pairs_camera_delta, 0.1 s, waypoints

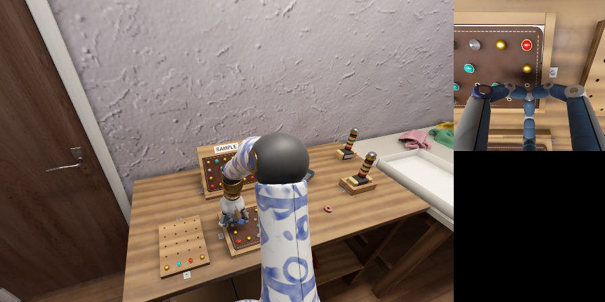R 18 277 791, 0 82 57, -98 -12 18, 11, tips 0 -13 131, 12 6 132, -12 7 131. Base. Camera 729, 0 -82 -57

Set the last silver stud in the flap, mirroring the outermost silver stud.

position x=+5 y=+0 z=+3 rotation rx=+0.3 ry=+0.5 rz=-0.4 grip=-11 thumb thumb_x=+0 thumb_y=+8 thumb_z=-5 index index_x=-11 index_y=-6 index_z=-9 middle middle_x=+12 middle_y=-7 middle_z=-9 | base forward=+0 left=+0 turn_left=+0.0
